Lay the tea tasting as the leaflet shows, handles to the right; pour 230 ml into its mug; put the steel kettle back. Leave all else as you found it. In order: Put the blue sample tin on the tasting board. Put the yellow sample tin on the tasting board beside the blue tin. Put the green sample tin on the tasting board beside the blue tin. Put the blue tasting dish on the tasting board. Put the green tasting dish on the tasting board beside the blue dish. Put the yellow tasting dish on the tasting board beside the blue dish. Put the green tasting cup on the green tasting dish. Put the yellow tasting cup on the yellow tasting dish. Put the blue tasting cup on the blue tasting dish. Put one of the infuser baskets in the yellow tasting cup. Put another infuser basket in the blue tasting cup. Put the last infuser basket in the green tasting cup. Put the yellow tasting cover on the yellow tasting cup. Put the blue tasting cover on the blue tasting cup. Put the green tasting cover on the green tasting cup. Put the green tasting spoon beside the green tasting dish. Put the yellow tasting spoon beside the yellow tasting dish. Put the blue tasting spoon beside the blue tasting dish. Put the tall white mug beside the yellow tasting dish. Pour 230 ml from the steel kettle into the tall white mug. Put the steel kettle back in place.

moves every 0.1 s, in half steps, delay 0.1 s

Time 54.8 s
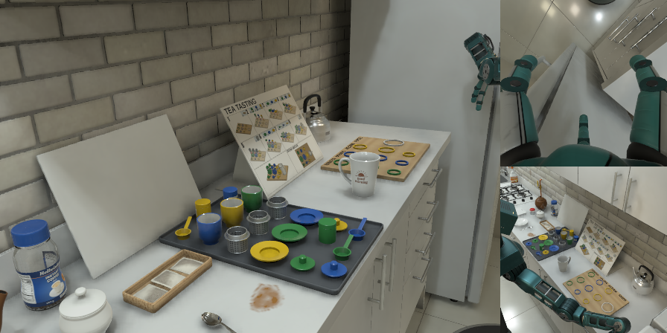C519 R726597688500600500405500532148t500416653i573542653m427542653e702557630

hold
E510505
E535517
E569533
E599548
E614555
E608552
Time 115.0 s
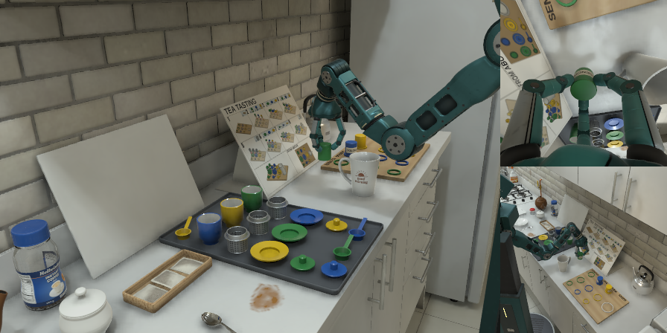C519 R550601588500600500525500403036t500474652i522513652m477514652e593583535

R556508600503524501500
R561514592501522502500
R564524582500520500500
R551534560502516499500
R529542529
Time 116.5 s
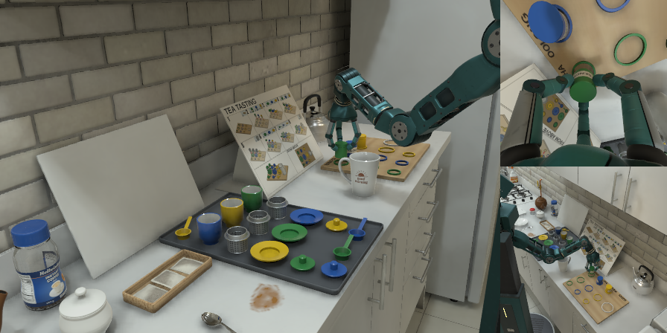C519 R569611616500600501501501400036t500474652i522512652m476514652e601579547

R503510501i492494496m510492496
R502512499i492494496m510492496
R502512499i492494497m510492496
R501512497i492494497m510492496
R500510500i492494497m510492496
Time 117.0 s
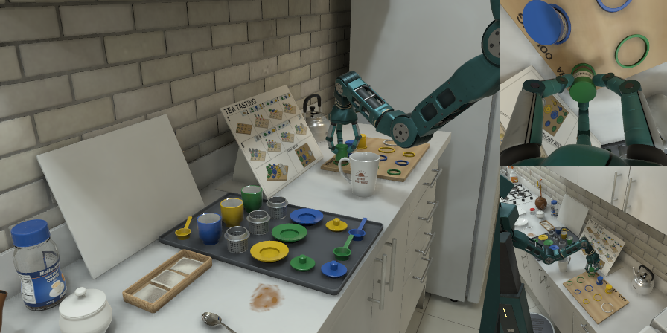C519 R569614616500600501501501400036t500474652i521512652m476514652e602580546

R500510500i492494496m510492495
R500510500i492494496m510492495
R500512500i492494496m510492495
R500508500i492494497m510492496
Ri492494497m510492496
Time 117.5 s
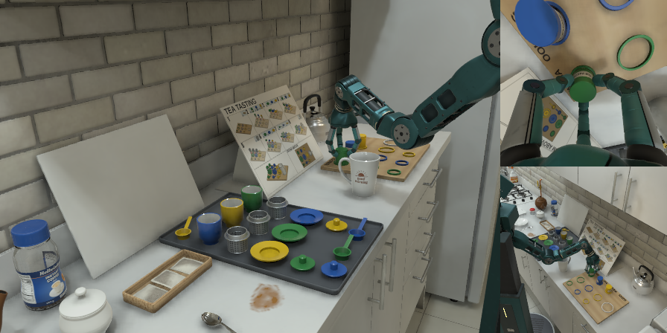C519 R569617616500600500501500400035t500474652i521512652m476514652e602581546

Ri492494497m509491496
Ri492494496m510491495
Rt500508497i493495497m509492496
R500500500t500504498i496497498m504496498
Rt500499500i500500501m500500501
Ri501501500m499500500
Rt500499500i502501500m499501500
Rt500498500m498501500
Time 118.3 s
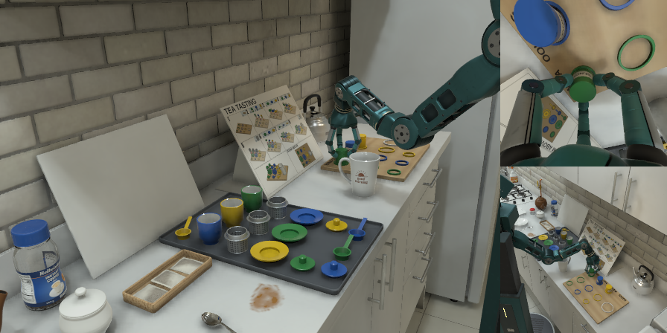C519 R569617617500600501501501400039t500472652i522513653m475515652e603581546

Rt500497500i503502500m497502500
Rt500494500i507504500m494503500
Rm496502500
Rm498501500
hold
R500490500
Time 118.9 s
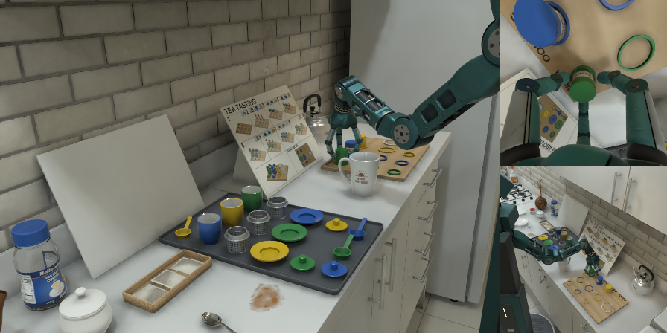C519 R569617617500600501501501400052t500466652i529517652m470518652e603581546

R500474500
R499462498
R499460498
R499470498
hold
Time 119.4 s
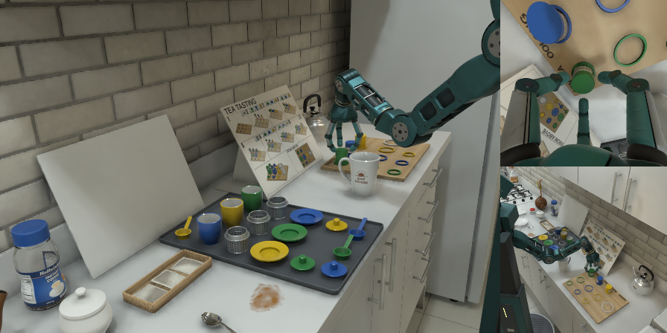C519 R569611616500600501501501400053t500466652i530517652m470518652e602579547

hold
hold
R499480496t500496500i503502500m497502500
R496460491t500491500i508505500m492504500
R486444468500502500500t500486500i512507500m488507500
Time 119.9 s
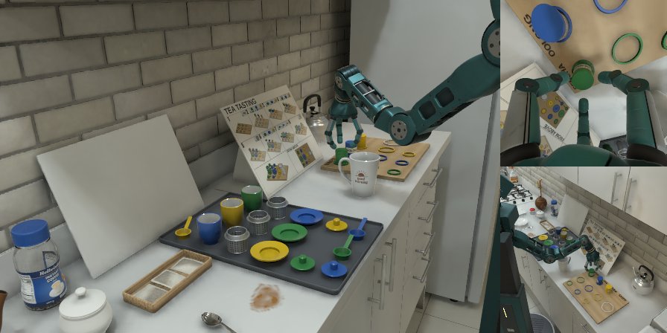C519 R569608616500600501501501400054t500465652i531518652m469518652e601578548

R479444442t500483500i515509500m485508500
R468452418500504500500
R462468403
R459480395
R459486395497502499500
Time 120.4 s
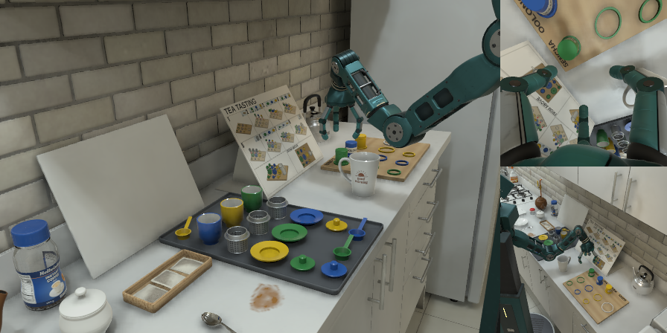C519 R563595601500600501499501400092t500445652i547527653m453527652e595579542

R458492396497500499500
R456496397
R452502398501496502500
R445506399505494504500
R445514399505492504500
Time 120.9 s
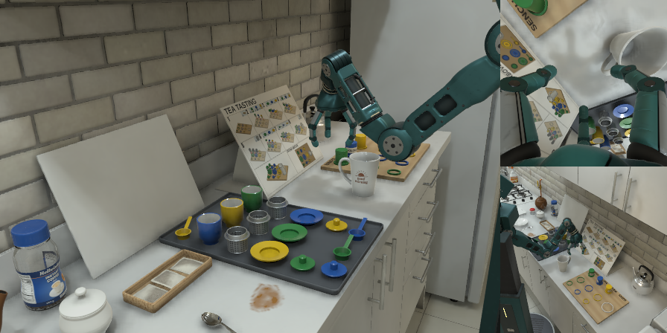C519 R551593575499600502499502400094t500445652i548528653m452527652e588583529

R449520402504492502500
R452526402501494502500
R455530403499494503500
R459536402498494501500
R462540403497494499500
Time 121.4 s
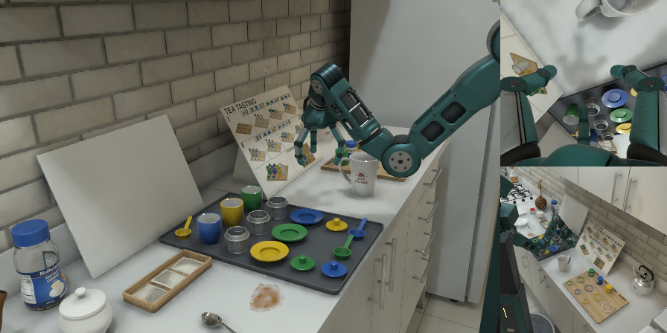C519 R538599550496600505505505400094t500445652i548528653m452527652e585588513

R465544403497494499500
R468546404494494499500
R473548408
R477548414495498496500
R487542437495500496500
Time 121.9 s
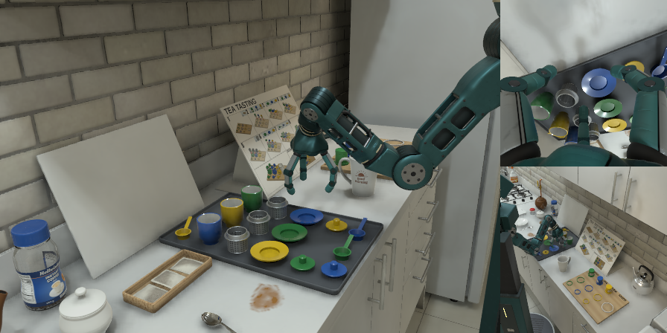C519 R529610525497600503510503401094t500445652i548528653m452527652e586590500

R494532458495502496500
R500518478
hold
hold
hold
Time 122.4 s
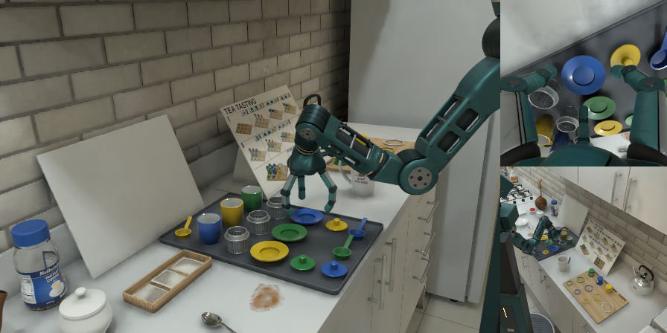C519 R527617515500600500509500400094t500445652i548528653m452527652e587591496

R501518502
R501534502
R501538502499498498500
R500530500
R500518500500500500500
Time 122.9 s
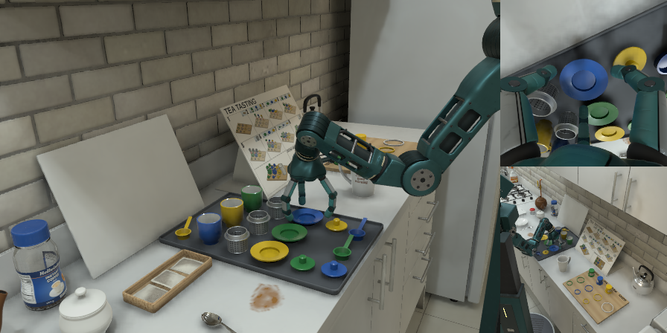C519 R527622515500600500510500400094t500445652i548528652m452527652e588592496

hold
hold
hold
hold
hold
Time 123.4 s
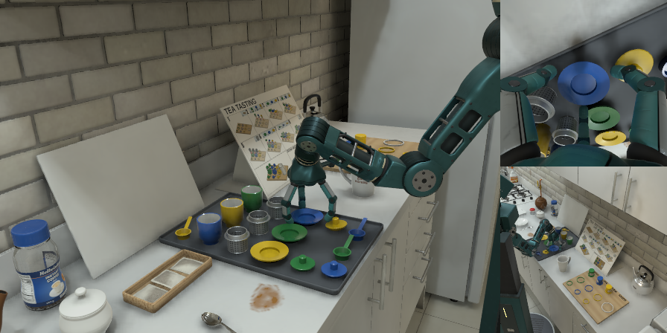C519 R527624515500600500510500400093t500445652i547527652m452527652e589592496

hold
hold
hold
R500502500
Rt500502500i498499500m502499500
